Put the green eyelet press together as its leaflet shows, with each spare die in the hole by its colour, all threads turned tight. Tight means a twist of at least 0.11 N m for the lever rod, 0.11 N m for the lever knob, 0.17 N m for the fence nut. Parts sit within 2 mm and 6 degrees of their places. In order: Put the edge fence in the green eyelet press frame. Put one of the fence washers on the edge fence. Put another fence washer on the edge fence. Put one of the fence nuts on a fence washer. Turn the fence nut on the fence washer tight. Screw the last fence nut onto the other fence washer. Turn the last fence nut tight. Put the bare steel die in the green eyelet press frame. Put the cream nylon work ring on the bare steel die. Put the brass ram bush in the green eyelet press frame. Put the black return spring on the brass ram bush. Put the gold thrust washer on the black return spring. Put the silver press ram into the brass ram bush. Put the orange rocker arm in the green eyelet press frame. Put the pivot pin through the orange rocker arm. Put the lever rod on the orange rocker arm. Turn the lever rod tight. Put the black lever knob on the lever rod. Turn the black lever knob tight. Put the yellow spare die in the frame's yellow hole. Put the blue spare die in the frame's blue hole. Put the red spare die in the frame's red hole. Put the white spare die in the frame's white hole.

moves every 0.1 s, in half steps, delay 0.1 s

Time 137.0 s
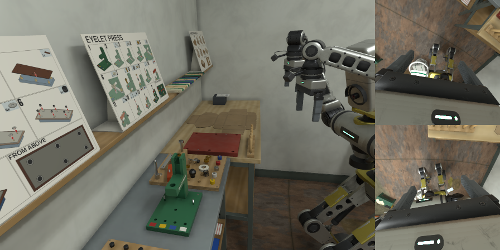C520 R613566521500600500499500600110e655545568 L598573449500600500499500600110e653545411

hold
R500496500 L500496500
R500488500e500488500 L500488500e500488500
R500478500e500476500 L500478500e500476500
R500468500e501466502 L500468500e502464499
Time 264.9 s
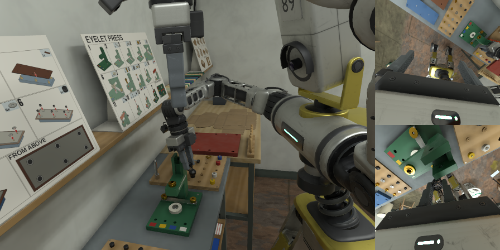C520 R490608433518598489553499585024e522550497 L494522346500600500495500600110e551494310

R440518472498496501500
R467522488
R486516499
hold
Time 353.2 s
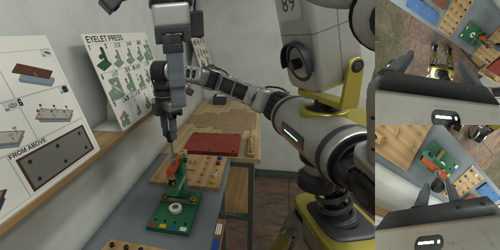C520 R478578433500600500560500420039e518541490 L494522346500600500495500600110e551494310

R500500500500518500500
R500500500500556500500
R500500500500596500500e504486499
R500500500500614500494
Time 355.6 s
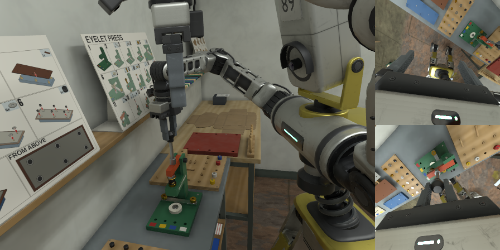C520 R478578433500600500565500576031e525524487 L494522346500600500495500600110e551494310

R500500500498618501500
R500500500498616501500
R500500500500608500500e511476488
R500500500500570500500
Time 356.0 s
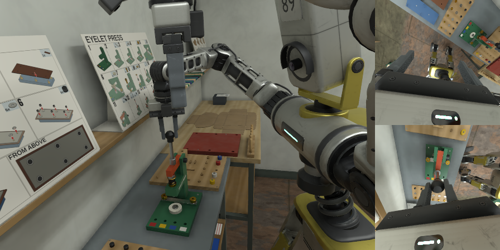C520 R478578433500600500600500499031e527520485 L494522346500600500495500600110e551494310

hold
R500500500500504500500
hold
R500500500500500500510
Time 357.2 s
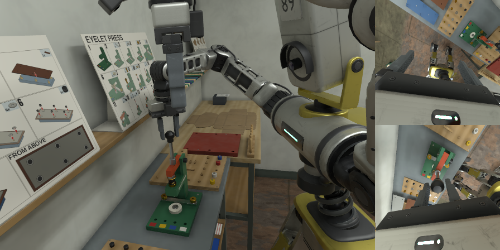C520 R478578433500600500588500548039e526522487 L494522346500600500495500600110e551494310

R500502500500384500500
R500500500500384500500
R500498500500384500500e491516505
R500500500500382500500
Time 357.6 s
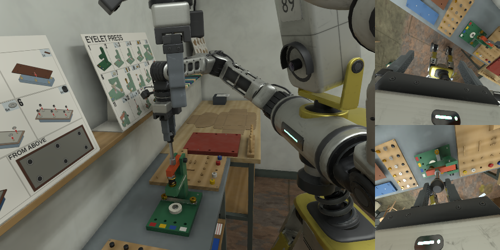C520 R478578432500600500520500598039e524527488 L494522346500600500495500600110e551494310

R502500499500382500500e494512502
R500502500500384500500
R500500500500384500500
R500500500500382500500e493514501
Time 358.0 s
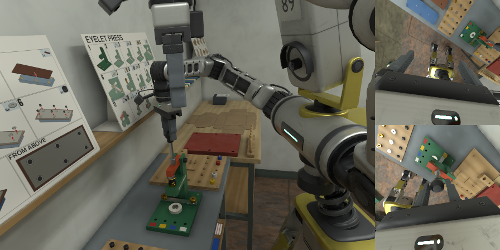C520 R478578433500600500439500579039e522530489 L494522346500600500495500600110e551494310

R500500500500382500500
R500500500500384500500
R498500501500384500500e493512501
R498500501500384500500
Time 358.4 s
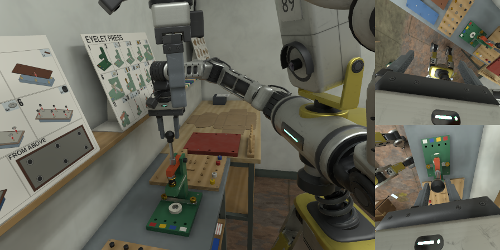C520 R478578432500600500400500505039e521534490 L494522346500600500495500600110e551494310

R500500500501384502500
R502502499500382500500e496512501
R500500500500382500500
R500500500500384500500
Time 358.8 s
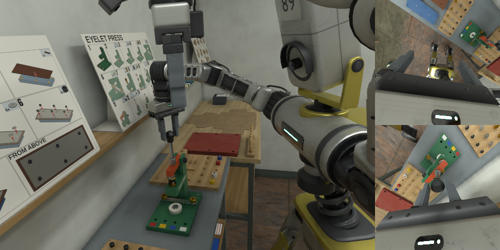C520 R478578432500600500431500427039e519537490 L494522346500600500495500600110e551494310

R500500500500384500500e496512501
R500500500500382500500
R500500500500382500500
R500500500500392500500e498508501
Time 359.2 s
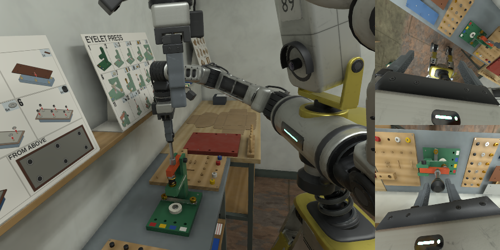C520 R478578433500600500511500401039e518539490 L494522346500600500495500600110e551494310

R500500500500432500500
R500500500500474500500
hold
R500500500
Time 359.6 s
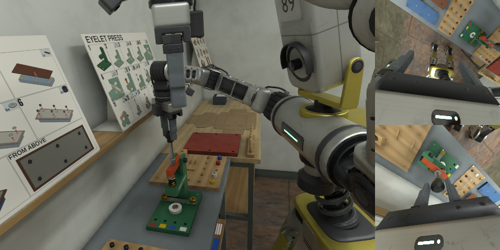C520 R478578433500600501558501419039e518541490 L494522346500600500495500600110e551494310

R500500500500502500487
R500500500500506500500
R500500500500518500500
R500500500500556500500
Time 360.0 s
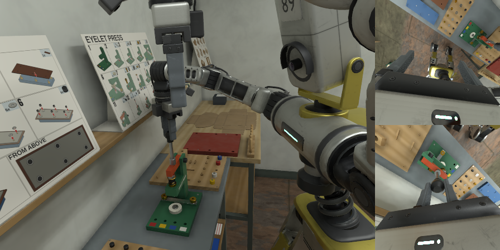C520 R478578433500600501558501418031e518541490 L494522346500600500495500600110e551494310

R500500500500594500494
R500500500498614501500e507486502
R500500500498616501500
R500500500500616500500
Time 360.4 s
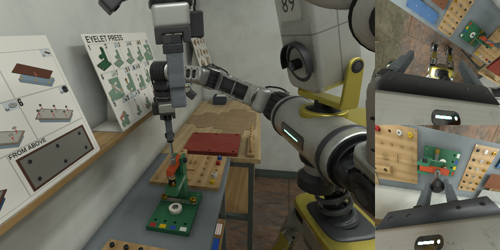C520 R478578433500600501502501400031e518539490 L494522346500600500495500600110e551494310

R500500500500618500500e507484499
R500500500500618500500
R500500500498618501500
R500500500500616500500e507484499
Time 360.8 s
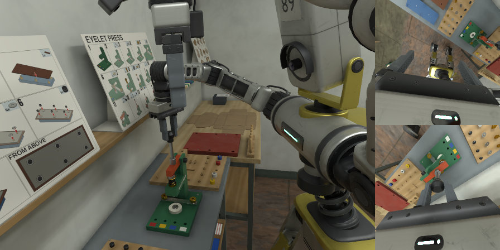C520 R478578432500600501426500433031e520536489 L494522346500600500495500600110e551494310

R500500500499616498500
R500500500500618500500
R500500500500618500500e507486499
R500500500500616500500
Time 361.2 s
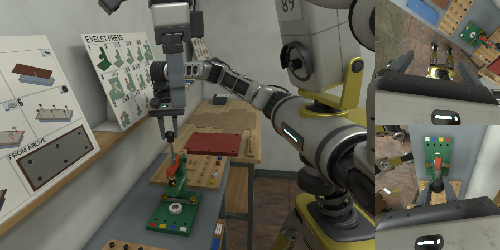C520 R478578432500600500401500513031e521534489 L494522346500600500495500600110e551494310

R501500502500616500500
R501500502500618500500e509482498
R500500500500618500500
R500500500500616500500
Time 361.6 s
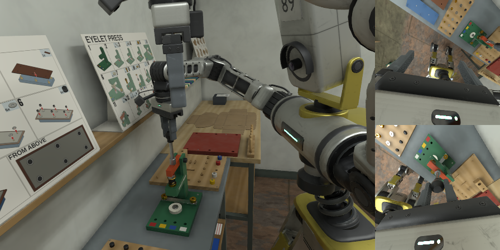C520 R478578433500600500446500584031e522530489 L494522346500600500495500600110e551494310

R500500500500616500500e509482495
R501500502500618500500
R501500502500618500500
R500500500500616500500e509480495
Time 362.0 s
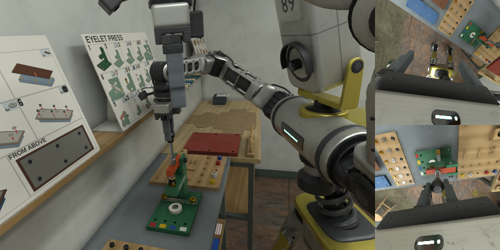C520 R478578432500600500528500596031e524527488 L494522346500600500495500600110e551494310

R500500500500616500500
R500500500500618500500e512476493
R500500500498618501500
R500500500498618501500
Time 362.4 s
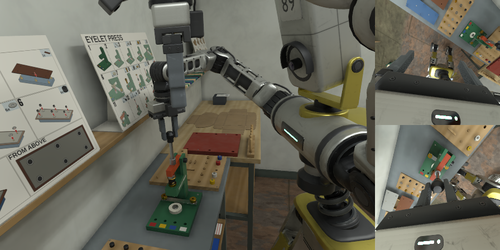C520 R478578433500600501591500541031e526522486 L494522346500600500495500600110e551494310

R500500500500608500500e511476488
R500500500500568500500
R500500500500526500500
hold
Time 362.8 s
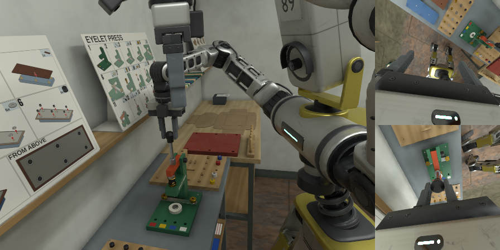C520 R478578433500600500596500471031e528518484 L494522346500600500495500600110e551494310

hold
R500500500500494500510
R500500500500482500508
R500500500500446500500
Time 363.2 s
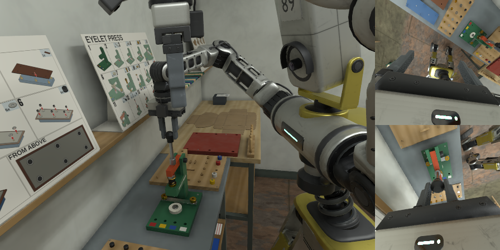C520 R478578433500600500595500470036e528518484 L494522346500600500495500600110e551494310

R500500500500410500500
R500500500500394500500e492520509
R500500500500392500500
R500500500500390500500
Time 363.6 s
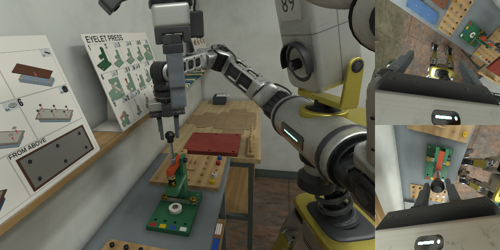C520 R478578433500600500597500525039e526522486 L494522346500600500495500600110e551494310

R500500500499390498500e492516506
R500500500499390498500
R500500500500390500500
R500502500500390500500e492518506
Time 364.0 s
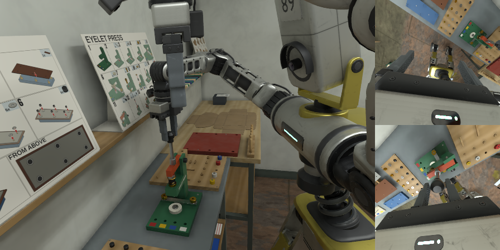C520 R478578432500600500548500588039e524526488 L494522346500600500495500600110e551494310

R500500500500390500500
R500500500500390500500
R500500500500390500500e495514504
R500500500500390500500
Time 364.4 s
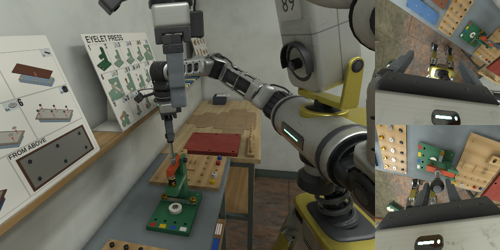C520 R478578432500600500470500595039e522530489 L494522346500600500495500600110e551494310

R500500500500390500500
R500502500500390500500e494512502
R500500500500390500500
R500498500500390500500
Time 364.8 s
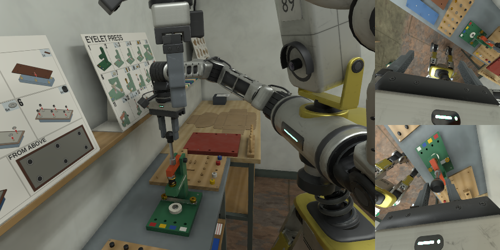C520 R478578433500600500410500543039e521533489 L494522346500600500495500600110e551494310

R500500500500398500500e496512501
R500500500498436501500
R500500500500476500500
hold
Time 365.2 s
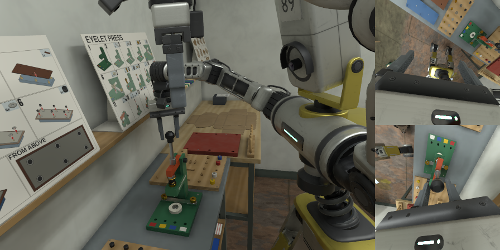C520 R478578432500600500403500477039e520535490 L494522346500600500495500600110e551494310

hold
R500502500500506500487
R500500500500518500500
R500500500500554500500
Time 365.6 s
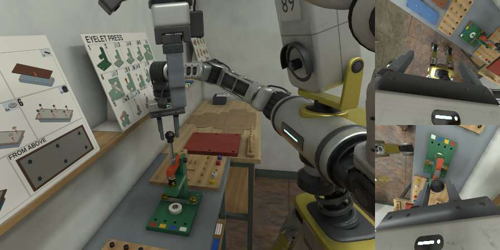C520 R478578432500600500403500477034e520535489 L494522346500600500495500600110e551494310

R500500500500592500500e507486499
R500500500500610500500
R500500500500614500494
R500500500500614500500e506484498
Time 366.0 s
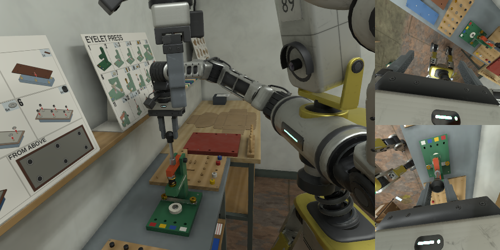C520 R478578433500600500406500533031e521533489 L494522346500600500495500600110e551494310

R500500500500614500500
R500500500500614500500
R500500500500612500500e509482495
R500500500500612500500
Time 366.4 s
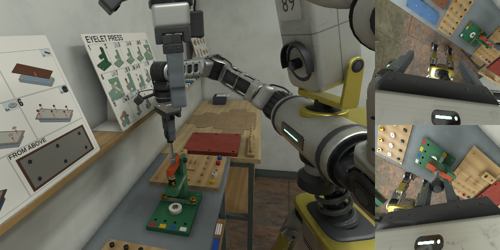C520 R478578432500600500462500593031e522530489 L494522346500600500495500600110e551494310

R500500500499614498500
R500500500499616498500e509480495
R500500500500608500500
R500500500500570500500
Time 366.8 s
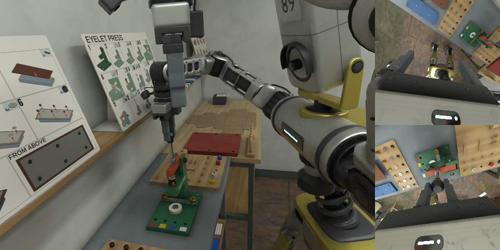C520 R478578432500600500542500591032e524526488 L494522346500600500495500600110e551494310

R500500500498528501493
hold
R500500503500502500500
hold
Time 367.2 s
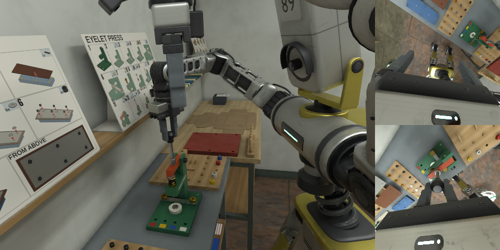C520 R478578432500600500567500574031e525525487 L494522346500600500495500600110e551494310

hold
hold
R500500500500500500500
R500500500500498500500
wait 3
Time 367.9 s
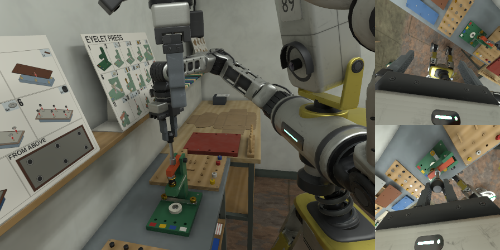C520 R478578432500600500567500574031e525525487 L494522346500600500495500600110e551494310

R500500500500496500500
R503500500500494500500
hold
R500500500500498500500
R500500500
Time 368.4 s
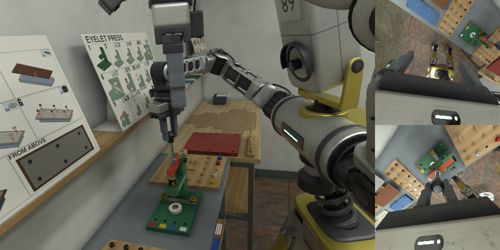C520 R478578432500600500565500576031e525525488 L494522346500600500495500600110e551494310

hold
hold
R500500500500500500516
hold
hold
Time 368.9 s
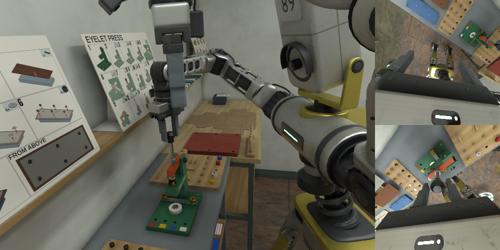C520 R478578432500600500565500576047e525525487 L494522346500600500495500600110e551494310

hold
R500488500500498500500
R501466502
R507452505500490500500
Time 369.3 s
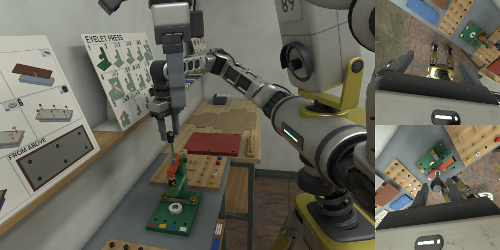C520 R478576432500600500564500577047e525525487 L494522346500600500495500600110e551494310

R517452512499478498500
R533472527497464497500e526502525
R551502543497450497500e537520547
R563530551498442494497e543538561
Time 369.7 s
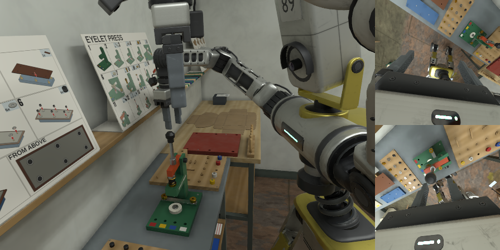C520 R483569437501600499548500588047e528524490 L494522346500600500495500600110e551494310

R569550555498440494500e544552562
R569566555499442493500e546558558
R566576552500444490500
R561582548501446489500
